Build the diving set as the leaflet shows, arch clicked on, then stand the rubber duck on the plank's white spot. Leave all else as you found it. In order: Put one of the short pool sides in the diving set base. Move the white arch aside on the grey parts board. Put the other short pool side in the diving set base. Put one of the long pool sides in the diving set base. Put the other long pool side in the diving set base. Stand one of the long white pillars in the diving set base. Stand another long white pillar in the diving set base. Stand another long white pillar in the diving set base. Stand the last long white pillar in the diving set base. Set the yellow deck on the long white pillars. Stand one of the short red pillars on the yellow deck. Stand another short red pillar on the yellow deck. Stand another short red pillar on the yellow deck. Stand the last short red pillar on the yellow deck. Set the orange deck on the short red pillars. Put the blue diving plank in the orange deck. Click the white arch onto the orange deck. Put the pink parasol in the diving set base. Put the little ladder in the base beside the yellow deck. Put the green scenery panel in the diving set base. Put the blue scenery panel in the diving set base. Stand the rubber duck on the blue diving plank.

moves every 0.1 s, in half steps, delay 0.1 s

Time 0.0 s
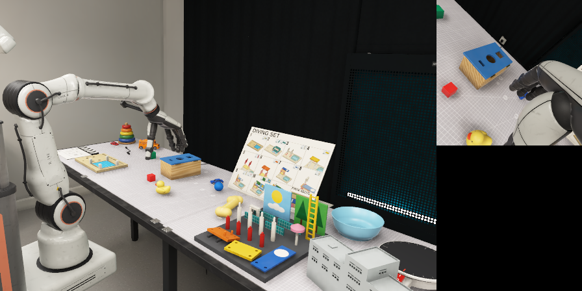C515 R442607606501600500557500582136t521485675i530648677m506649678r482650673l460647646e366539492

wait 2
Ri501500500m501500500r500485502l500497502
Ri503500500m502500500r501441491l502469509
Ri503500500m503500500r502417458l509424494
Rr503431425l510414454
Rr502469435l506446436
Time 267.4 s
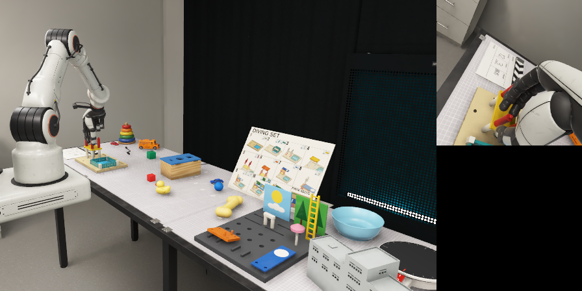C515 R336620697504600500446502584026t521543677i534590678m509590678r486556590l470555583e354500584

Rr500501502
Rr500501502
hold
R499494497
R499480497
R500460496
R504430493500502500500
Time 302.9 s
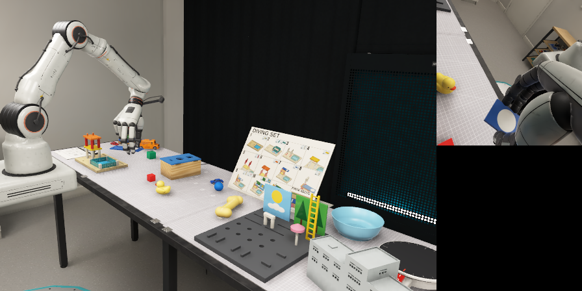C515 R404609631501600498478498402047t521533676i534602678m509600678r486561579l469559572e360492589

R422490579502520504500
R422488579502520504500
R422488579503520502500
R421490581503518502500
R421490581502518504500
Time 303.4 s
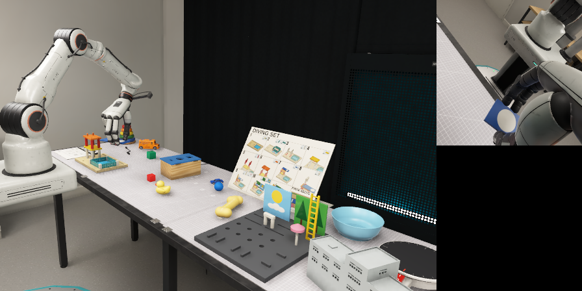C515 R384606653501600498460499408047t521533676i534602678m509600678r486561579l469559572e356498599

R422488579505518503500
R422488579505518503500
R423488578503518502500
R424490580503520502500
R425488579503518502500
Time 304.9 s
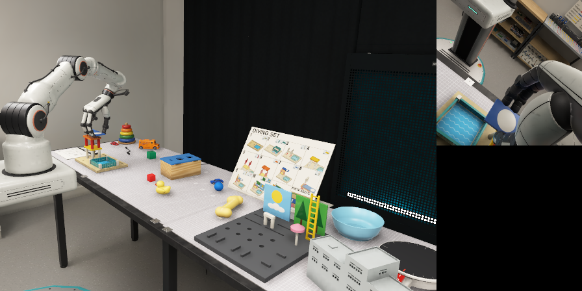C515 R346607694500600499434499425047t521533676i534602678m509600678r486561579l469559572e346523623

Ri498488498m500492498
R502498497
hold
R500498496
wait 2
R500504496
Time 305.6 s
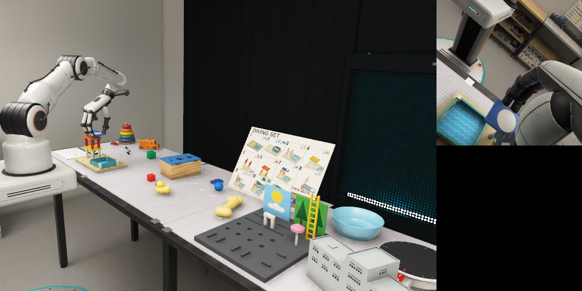C515 R346608694499600499434499425047t521533676i533602678m509600678r486561579l469559572e346523623

R500508496
R502508497500498500500
R502506497
R500504496
R499502497
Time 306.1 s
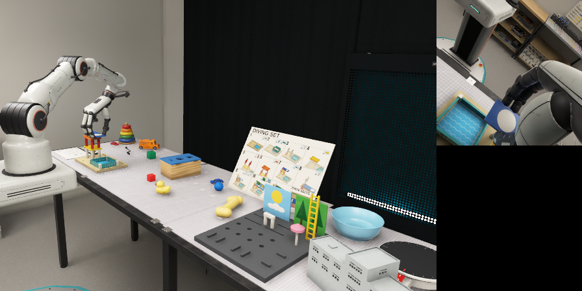C515 R346610693499600499435499424047t521533676i533602678m509600678r486561579l469559572e346524623

R499500497
R499500497
hold
R499498497
R500500496
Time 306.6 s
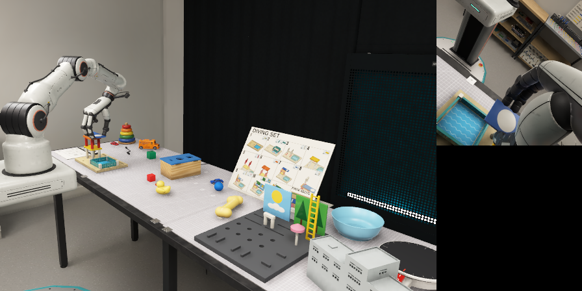C515 R346610693499600499435499424047t521533676i533602678m509600678r486561579l469559572e346524623

hold
hold
R501498498
hold
R498500499
hold
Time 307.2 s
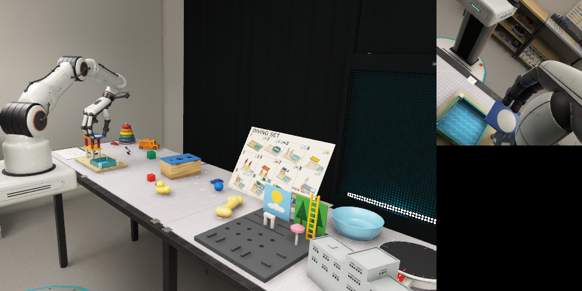C515 R346611693499600499435499424047t521533676i533602678m509600678r486561579l469559572e346524623

R499500497
R500498496
hold
hold
hold
R501502498
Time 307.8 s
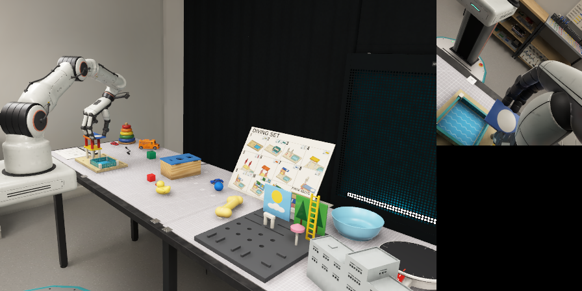C515 R346611693499600499434499424047t521533676i533602678m509600678r486561579l469559572e346524623

R499508497
R499510497
R499508497t501513497i500491498m500494498
Rt500504499i500497499m500498499
Rt500499500i500501500m500501500
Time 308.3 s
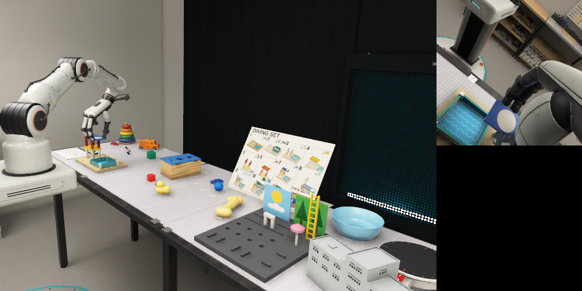C515 R346614693499600499435499424047t521532676i533602678m509600678r486561579l469559572e346525624

Ri499502500m500502500
Rt500499500i499502500m500502500
Rt500498500i500502500m500502500
Rt500494500i500505500m500507500r500499502l500499502
Ri501504500m500506500r500500505l501496504
Rr500498505l500499506
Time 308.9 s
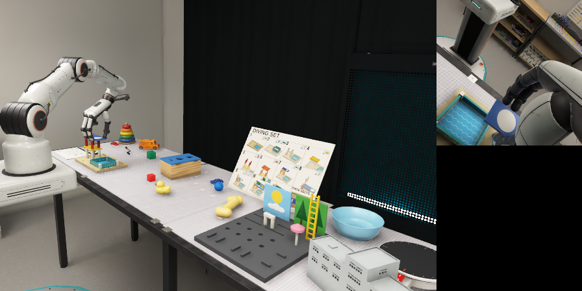C515 R346614693499600499434499424058t521527676i533607678m509606678r486560581l469558573e346525624

Rr500497509l501499504
Rl501499507
Rr500501505l501499506
Rr500500503l501499505
Rr500500503
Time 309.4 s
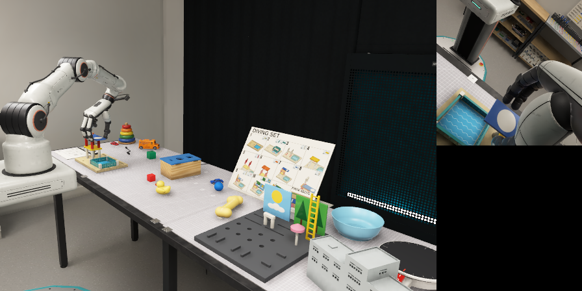C515 R346614693499600499435499424062t521525676i534608678m509608678r486558591l469556583e346525624

Rr500499502
R500496496l500500501
R500486496
R501474498
R499460497
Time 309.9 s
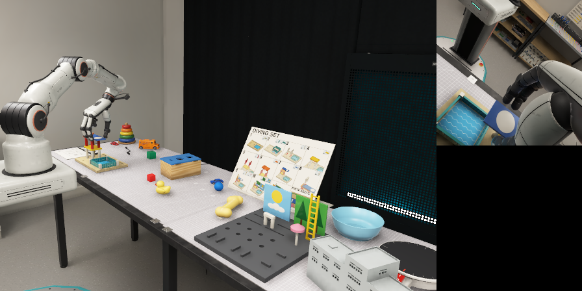C515 R346612693499600499435499424063t521524676i534608678m509608678r486558593l470555585e346524623

R499454497
R499460497
R499472497
R499484497
hold
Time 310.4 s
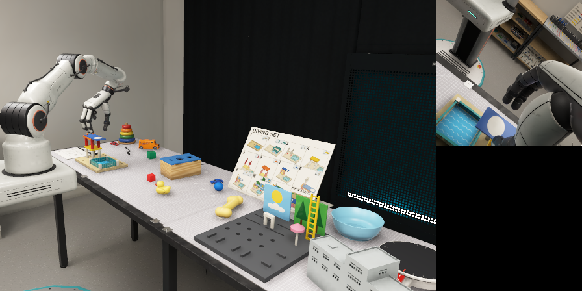C515 R346602693499600499435499424063t521524676i534608678m509608678r486558593l470555585e346522622

hold
R500500496
B501499500
B505492500
B513480500
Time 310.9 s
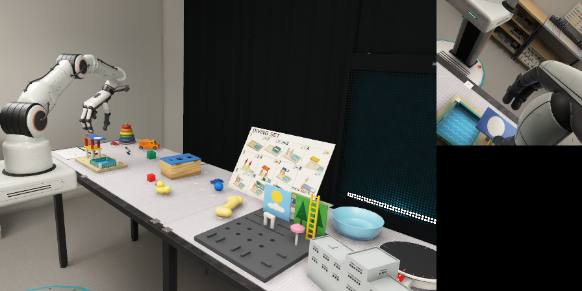C515 R346602693500600499435499424063t521524676i534608678m509608678r486558593l470555585e346522622

B519471500
B519471500
B513480499
hold
R494498499501500498500
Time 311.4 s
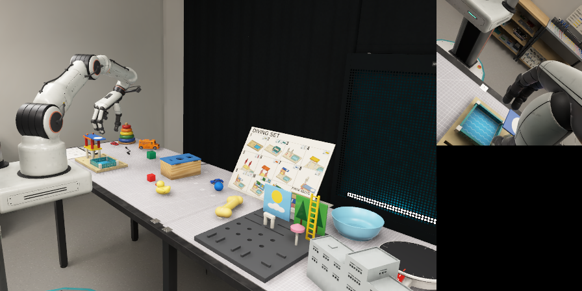C515 R362602689499600499434499425063t521524676i534608678m509608678r486558593l470555585e361522618

hold
hold
hold
hold
hold
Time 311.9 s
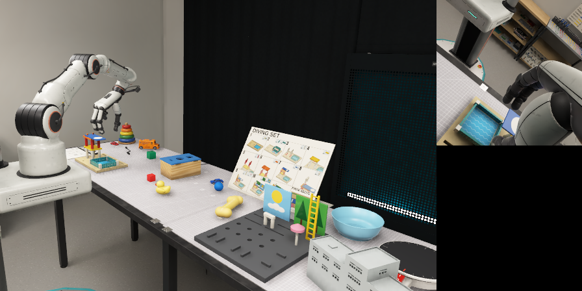C515 R361602690500600499434499425063t521524676i534608678m509608678r486558593l470555585e361521618

R514500485499494502500t500501500i500499500m500498500
R532502470500486504500t500507500i500493500m500492500
R553502455501478505500t500511500i500488500m500488500
R568504440500470507500t500511500i500488500m500488500
R576506431498466508500t500509500i500489500m500494500
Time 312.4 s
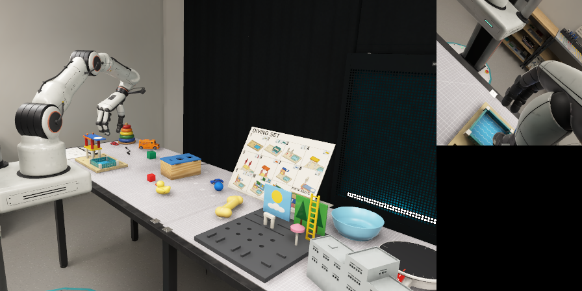C515 R369603683496600500445498417045t521533676i534599678m509599678r486558593l470555585e363518616

R581508427496464507500t500508500i500495500m500495500
R581508427496464507500t500502500i500496500m500496500
R582508425496462507500t500502500
R583508426497462505500
R582508425498464503500t501508499i499496499m500496499r500500498l501501498
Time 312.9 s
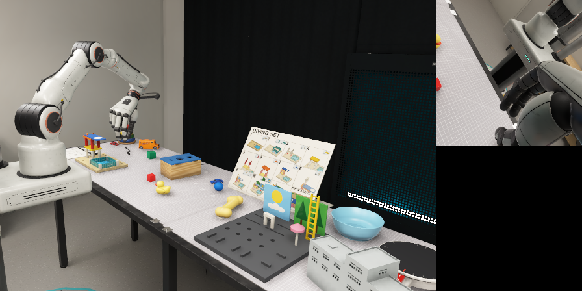C515 R391606663488599497477494403029t521540676i534591678m509591678r486558593l470555585e369509608

R585508425498464503500t500499500i500499500m500499500r500499500l501500500
R583506426498462503500t500505499i500497499m500497499r500500499l500500499
R581506427498462503500t500498501i501502501m500502501r500500501l500500501
R581508427500464504500m500502500r500500501
R581508427500464504500t500498501
